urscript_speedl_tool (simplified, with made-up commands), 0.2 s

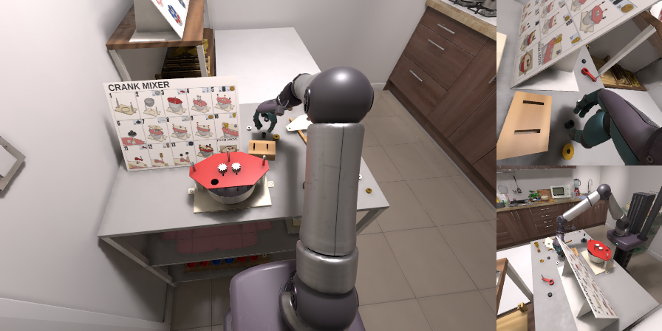R 66 577 647, -1 100 -1, -85 0 53, 28, tips 15 25 125, 24 69 125, 7 69 126, -10 40 66, -22 39 60. Base. Camera 634, 0 78 62, 100 0 0

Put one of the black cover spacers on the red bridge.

speedl(in_tool([0.000, 0.000, 0.000, 0.00, 0.00, 0.00]), a=5)
rq_move(180)
set_thumb([0.000, 0.000, 0.000])
set_index([0.000, 0.000, 0.000])
set_middle([0.000, 0.000, 0.000])
set_ring([0.000, 0.000, 0.000])
set_little([0.000, 0.000, 0.000])
set_base([0.000, 0.000, 0.00])
